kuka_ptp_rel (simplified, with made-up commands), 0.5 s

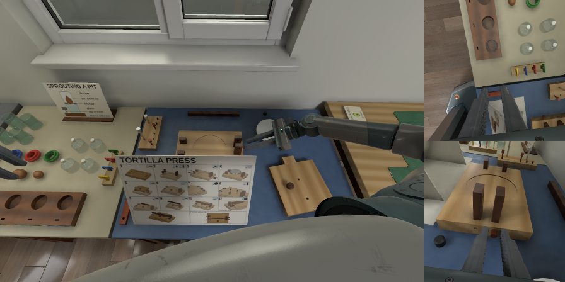R joints 30 66 -67 96 -47 35 86, 495 -287 47, 22 79 -57, 96 -27 0, 23. L joints 95 78 -83 134 99 -98 132, 404 389 348, 0 0 -100, 96 -26 0, 23. Torso joints 767. Base. Head -14 57. Camera 122 -17 739, 52 -13 -84, -25 -97 0

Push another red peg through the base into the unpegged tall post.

R: PTP_REL {A1 12.20, A2 -2.43, A3 -0.82, A4 0.16, A5 -4.45, A6 9.85, A7 10.88}
L: PTP_REL {A1 -0.01, A2 -0.04, A3 -0.01, A4 -0.08, A5 -0.01, A6 -0.01, A7 -0.04}
